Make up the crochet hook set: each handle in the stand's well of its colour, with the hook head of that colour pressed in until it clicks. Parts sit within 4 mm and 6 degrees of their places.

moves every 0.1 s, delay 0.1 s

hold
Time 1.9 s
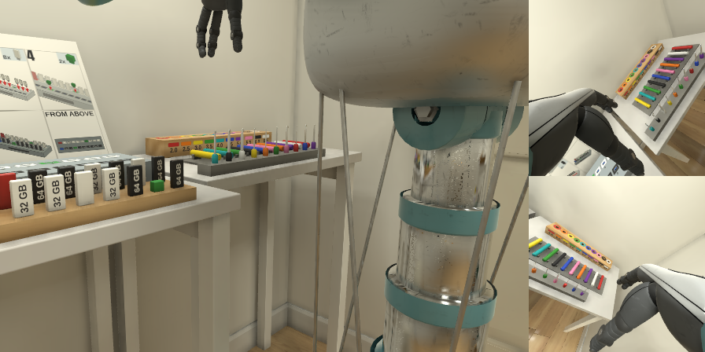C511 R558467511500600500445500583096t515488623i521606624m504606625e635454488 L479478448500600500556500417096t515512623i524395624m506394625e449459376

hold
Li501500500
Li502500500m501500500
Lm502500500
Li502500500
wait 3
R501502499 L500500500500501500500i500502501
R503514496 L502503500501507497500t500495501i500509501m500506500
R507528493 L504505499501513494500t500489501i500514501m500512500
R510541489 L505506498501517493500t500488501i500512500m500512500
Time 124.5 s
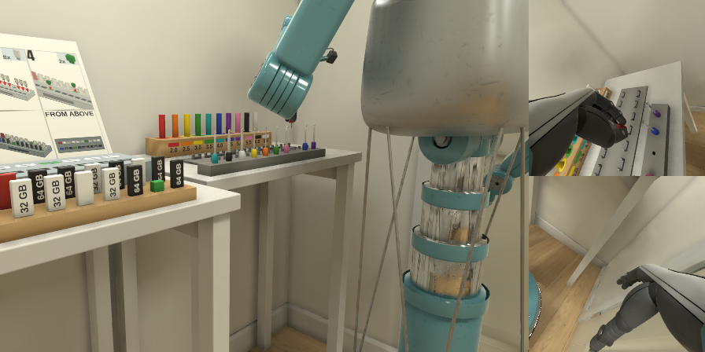C511 R633597529500600500440499580096t515488623i521606624m504606625e674489479 L516510525500600500513500401005t516462624i523443625m506443625e505494437

L447490498501496500500
L447492495501496500500t500491497m500505498
L448492495501496500500t500489497i499505499m500506498
L448492495501496501500t500488496i499506498
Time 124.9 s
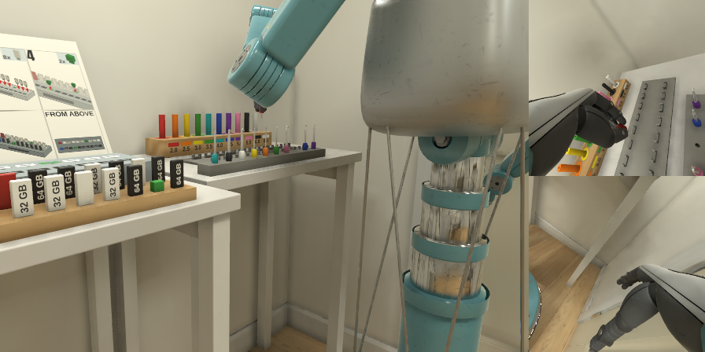C511 R633596529500600501440499580096t515488623i521606624m504606625e674489479 L495505525500600501519501402005t516462624i523443625m506443625e496488436

L448493494500495501500
L447493494500495500500m500507497
L447492494500496500500
L447492495501496501500
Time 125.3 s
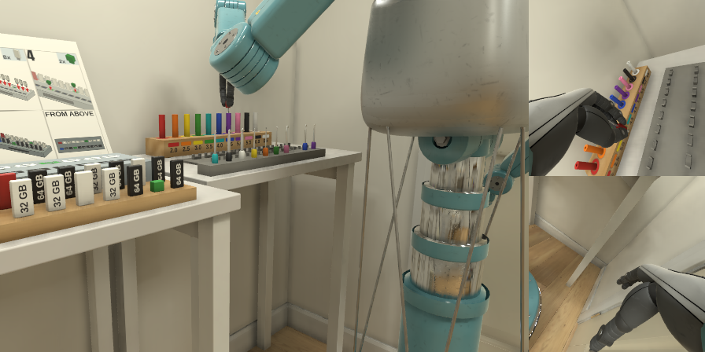C511 R633596529500600501440499580096t515488623i521606624m504606625e674489479 L473502523500600501525501403004t515462624i524443625m506443625e489483434

L448492494501496501500
L448493494500496501500
L448493494500496500500
L453495495501495500500
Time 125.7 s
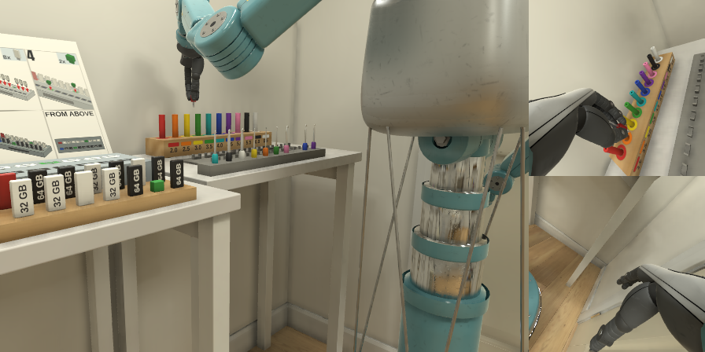C511 R633596529500600501440499580096t515488623i521606624m504606625e674489479 L451499521499600502530502405004t515462624i524443625m506443625e483476435

L461499496501495501500
L474504497
L488509499500498501500
L497511500t500490497i499505499m500506498
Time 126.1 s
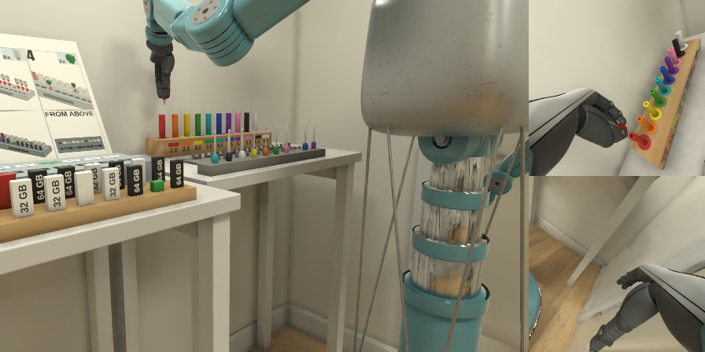C511 R633596529500600501440499580096t515488623i521606624m504606625e674489479 L435499519499600503536503407004t515462624i524443625m506443625e479472438

L501510500t499492498i499504499m500505498
L501506500
L500503500
Li499503499
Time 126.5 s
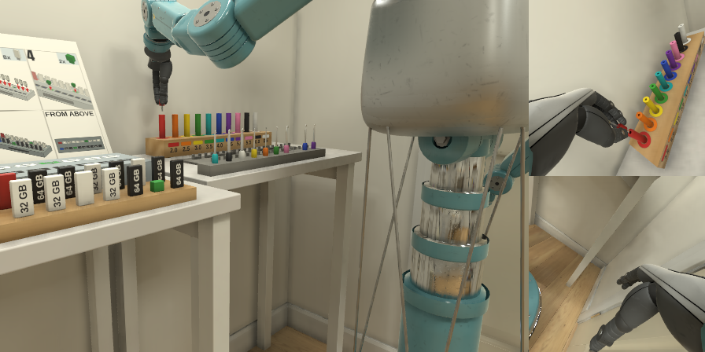C511 R633596529500600501440499580096t515488623i521606624m504606625e674489479 L434502519499600503537503407005t515463624i524443625m506443625e480473438

Lt500493498m500504498
hold
Lt500494498
Li500502499
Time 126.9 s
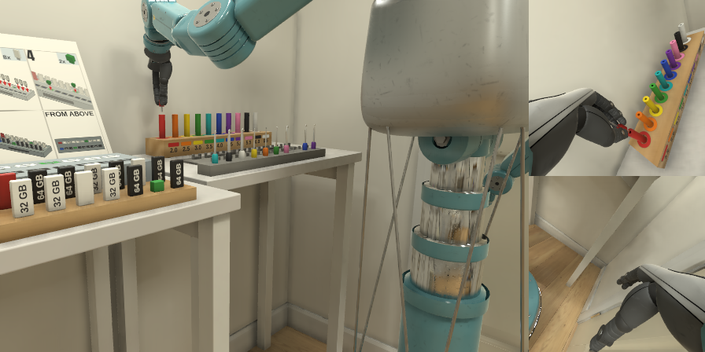C511 R633596529500600501440499580096t515488623i521606624m504606625e674489479 L434503519499600503537503407005t515463624i523443625m506443625e480473438

hold
hold
L500501501t500492497i499503499
L499503501t500491497m500505498
